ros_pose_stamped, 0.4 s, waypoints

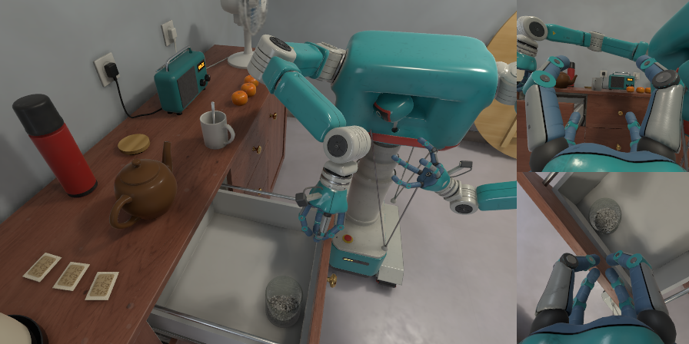R 621 -199 241, 33 -11 -94, -94 -13 -31, 16, tips 0 -15 122, 15 0 122, 0 14 122, -15 0 122. L 313 13 253, 0 -86 52, -66 39 65, 111, tips 0 63 123, 62 0 123, 0 -62 123, -62 0 123. Camera 1022 -207 770, -71 -22 -67, -28 96 -2
right_pose: {position: {x: 0.6207, y: -0.1989, z: 0.2411}, orientation: {x: -0.734, y: 0.657, z: -0.161, w: 0.068}}
right_gripper: {position: 0.0158}
right_thumb: {thumb_x: 0.0000, thumb_y: -0.0147, thumb_z: 0.1220}
right_index: {index_x: 0.0153, index_y: 0.0000, index_z: 0.1219}
right_middle: {middle_x: 0.0000, middle_y: 0.0145, middle_z: 0.1222}
right_ring: {ring_x: -0.0151, ring_y: 0.0000, ring_z: 0.1221}
left_pose: {position: {x: 0.3125, y: 0.0135, z: 0.2525}, orientation: {x: 0.461, y: -0.171, z: 0.305, w: 0.816}}
left_gripper: {position: 0.1111}
left_thumb: {thumb_x: 0.0000, thumb_y: 0.0626, thumb_z: 0.1228}
left_index: {index_x: 0.0622, index_y: 0.0000, index_z: 0.1231}
left_middle: {middle_x: 0.0000, middle_y: -0.0620, middle_z: 0.1230}
left_ring: {ring_x: -0.0625, ring_y: 0.0000, ring_z: 0.1232}

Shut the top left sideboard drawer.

right_pose: {position: {x: 0.5920, y: -0.1516, z: 0.2410}, orientation: {x: -0.695, y: 0.677, z: -0.239, w: -0.044}}
right_gripper: {position: 0.0046}
right_thumb: {thumb_x: 0.0000, thumb_y: -0.0081, thumb_z: 0.1196}
right_index: {index_x: 0.0052, index_y: 0.0000, index_z: 0.1180}
right_middle: {middle_x: 0.0000, middle_y: 0.0031, middle_z: 0.1173}
right_ring: {ring_x: -0.0045, ring_y: 0.0000, ring_z: 0.1172}
left_pose: {position: {x: 0.3126, y: 0.0136, z: 0.2525}, orientation: {x: 0.460, y: -0.171, z: 0.305, w: 0.816}}
left_gripper: {position: 0.1114}
left_thumb: {thumb_x: 0.0000, thumb_y: 0.0622, thumb_z: 0.1228}
left_index: {index_x: 0.0622, index_y: 0.0000, index_z: 0.1230}
left_middle: {middle_x: 0.0000, middle_y: -0.0622, middle_z: 0.1229}
left_ring: {ring_x: -0.0624, ring_y: 0.0000, ring_z: 0.1229}
